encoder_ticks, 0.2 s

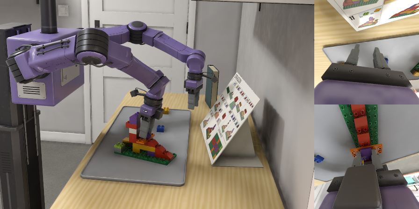R joints 114 22 51 99 -37 -73 93, 449 -74 96, -19 6 -98, -27 -96 0, 31. L joints 103 37 60 72 82 87 -12, 606 268 112, 0 0 -100, -28 -96 0, 42. Torso joints 703. Base. Camera 687 -1428 655, -14 94 -31, 99 15 3
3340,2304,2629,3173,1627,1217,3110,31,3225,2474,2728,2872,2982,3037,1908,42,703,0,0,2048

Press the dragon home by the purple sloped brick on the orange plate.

3345,2305,2630,3174,1632,1213,3110,0,3225,2474,2728,2873,2981,3036,1909,42,703,0,0,2048
